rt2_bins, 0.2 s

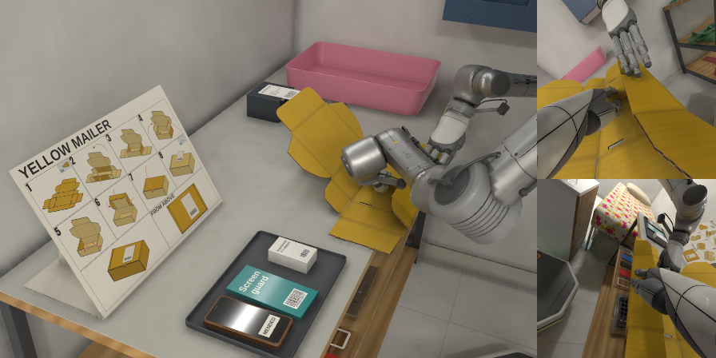R 397 -172 806, -2 -11 -99, 27 96 -11, 37, tips 30 105 101, 29 152 109, 3 165 111, -13 159 102. L 516 8 760, 1 -7 -100, -11 99 -8, 39, tips 31 -105 99, 29 -155 105, 4 -167 108, -19 -156 106. Base. Camera 211 1111 1512, 40 -75 -52, -88 -48 2

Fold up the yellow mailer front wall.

0 128 128 128 128 128 128 163 128 128 128 128 130 126 128 129 127 127 127 129 128 128 128 128 128 128 162 128 128 127 128 128 128 129 128 129 128 128 127 128 128 128
